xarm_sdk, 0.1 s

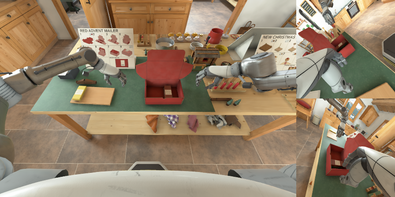R 542 -294 965, 9 15 -99, 50 85 17, 30, tips 15 28 134, 25 74 136, 6 74 136, -12 75 132. L 627 201 882, 6 0 -100, 2 100 0, 66, tips 12 -10 134, 25 -92 135, 6 -92 135, -11 -92 131. Base. Head 0 54. Camera 128 -1 1427, 58 0 -82, 0 -100 0
right.set_servo_cartesian([541.9, -293.9, 965.0, 170.1, 0.1, 149.7])
right.set_gripper_position(244)
right.move_thumb(14.9, 27.9, 133.9)
right.move_index(24.6, 73.6, 135.5)
right.move_middle(6.2, 74.2, 135.8)
right.move_ring(-11.7, 74.6, 131.7)
left.set_servo_cartesian([627.3, 200.8, 881.9, 180.0, 3.2, 178.9])
left.set_gripper_position(538)
left.move_thumb(11.9, -9.9, 133.8)
left.move_index(24.8, -91.8, 135.2)
left.move_middle(6.4, -91.6, 134.8)
left.move_ring(-11.4, -92.3, 131.3)
base.move(0.0, 0.0, 0.0)
head.move(0.0, 54.4)

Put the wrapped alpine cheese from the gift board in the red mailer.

right.set_servo_cartesian([542.0, -294.1, 965.0, 170.1, 0.1, 149.7])
right.set_gripper_position(243)
right.move_thumb(14.3, 27.5, 133.2)
right.move_index(24.6, 74.4, 135.7)
right.move_middle(6.2, 74.7, 136.1)
left.set_servo_cartesian([628.0, 257.0, 880.7, 180.1, 3.1, 178.4])
left.set_gripper_position(537)
left.move_thumb(12.0, -10.7, 133.8)
left.move_index(24.8, -91.8, 135.1)
left.move_middle(6.4, -91.3, 134.9)
left.move_ring(-11.4, -91.9, 131.3)
base.move(0.0, 0.2, 0.0)
